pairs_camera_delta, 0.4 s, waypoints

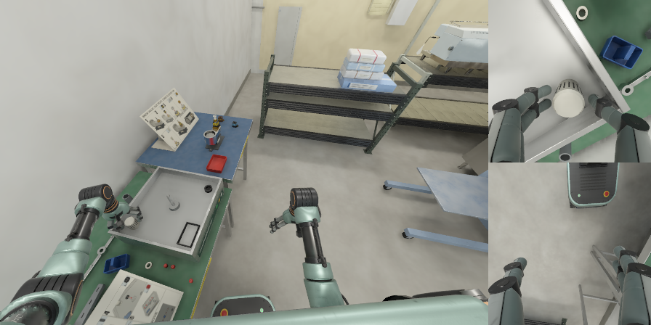R 191 274 708, 0 68 74, -100 5 -5, 126, tips 0 -75 146, 12 74 147, -12 74 147. L -524 274 764, 0 68 74, -80 45 -41, 55, tips 0 37 145, 12 -35 147, -12 -35 147. Base. Camera 1661, 0 -68 -74

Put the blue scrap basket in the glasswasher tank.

R: position x=+0 y=+0 z=+0 | L: position x=-8 y=-12 z=-39 rotation rx=+0.4 ry=+2.1 rz=+1.4 grip=+1 thumb thumb_x=+0 thumb_y=+0 thumb_z=+0 index index_x=+0 index_y=-1 index_z=+0 middle middle_x=+0 middle_y=+0 middle_z=+0 | base forward=+0 left=+0 turn_left=+0.0
